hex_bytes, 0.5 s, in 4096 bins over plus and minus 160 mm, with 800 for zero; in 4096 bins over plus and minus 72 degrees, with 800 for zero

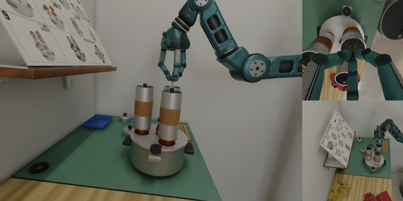R 80 36 546, 4 100 -1, 91 -4 -42, 6, tips 0 -11 152, 10 6 153, -10 6 152. Base. Camera 341, 2 22 97, 100 -7 0

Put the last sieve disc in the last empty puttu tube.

8007F890B800800800FD98007778408ED860887720860886800800800
